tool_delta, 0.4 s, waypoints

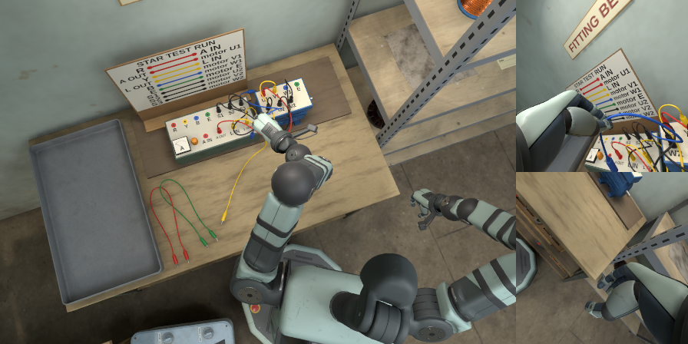R 507 1297 193, 10 94 -32, -32 33 89, 17, tips 12 19 104, 13 60 105, 6 36 62, -8 34 55. L 10 1130 444, -17 82 54, 75 47 -47, 0, tips 12 -36 105, 14 -42 105, 5 -37 52, -8 -37 47. Base. Camera 2268, 0 97 24, 100 0 0

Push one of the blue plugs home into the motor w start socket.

R500500500500500500499t500500500m500500500r500500500 L543444474510495508501t502484494i503515494m500500500r500501501 B500500500
